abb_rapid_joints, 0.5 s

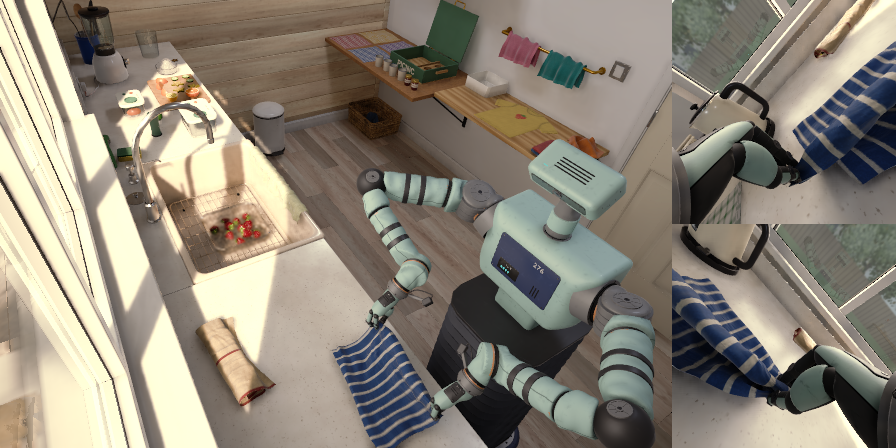R joints 80 63 -95 135 56 -91 132, 407 -156 1004, 10 0 -100, 100 0 10, 1, tips 13 29 105, 17 42 105, 4 43 106. L joints 93 54 -106 130 58 -85 139, 423 125 1003, 9 0 -100, -100 0 -9, 0, tips 12 -31 105, 18 -41 105, 4 -40 106. Torso joints 337. Base. Camera 938 397 2063, -41 -62 -67, -86 51 6
T_ROB_R: MoveAbsJ [79.7,62.7,-94.6,135.4,56.4,-90.7,131.8], vmax, fine, tool0;
T_ROB_R: g_MoveTo 0.7;
T_ROB_R: Set_thumb [12.9,29.3,105.3];
T_ROB_R: Set_index [17.1,41.9,105.3];
T_ROB_R: Set_middle [4.2,43.2,105.6];
T_ROB_L: MoveAbsJ [92.7,54.2,-106.2,130.0,58.2,-85.4,139.0], vmax, fine, tool0;
T_ROB_L: g_MoveTo 0.0;
T_ROB_L: Set_thumb [11.8,-30.9,105.2];
T_ROB_L: Set_index [18.0,-40.6,105.0];
T_ROB_L: Set_middle [3.7,-39.6,105.6];
Set_torso [337.3];
Set_base [0.0,0.0,0.0];

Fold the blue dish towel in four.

T_ROB_R: MoveAbsJ [77.6,61.7,-95.2,134.3,53.6,-90.5,132.2], vmax, fine, tool0;
T_ROB_R: g_MoveTo 0.0;
T_ROB_R: Set_thumb [15.3,53.7,95.6];
T_ROB_R: Set_index [16.2,26.9,98.1];
T_ROB_R: Set_middle [4.2,35.0,101.5];
T_ROB_L: MoveAbsJ [92.2,53.7,-106.3,129.5,57.7,-85.5,139.1], vmax, fine, tool0;
T_ROB_L: Set_thumb [14.9,-56.2,94.5];
T_ROB_L: Set_index [15.8,-26.1,98.1];
T_ROB_L: Set_middle [4.2,-31.4,100.9];
Set_base [-0.1,0.0,0.0];
